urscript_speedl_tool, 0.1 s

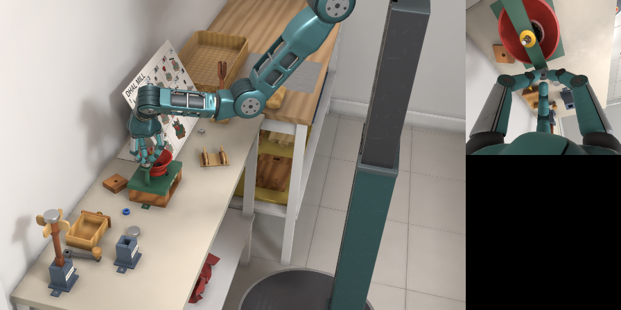R -216 1052 1447, 0 100 -1, 41 -1 -91, 14, tips 0 -15 153, 14 8 153, -13 8 153. Base. Camera 1229, 2 58 81, 100 -4 0

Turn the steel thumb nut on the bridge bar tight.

speedl(in_tool([-0.004, -0.004, 0.002, -0.04, 0.05, -2.18]), a=5)
rq_move(230)
set_thumb([0.000, 0.000, 0.000])
set_index([0.000, 0.000, 0.000])
set_middle([0.000, 0.000, 0.000])
set_base([0.000, 0.000, 0.00])
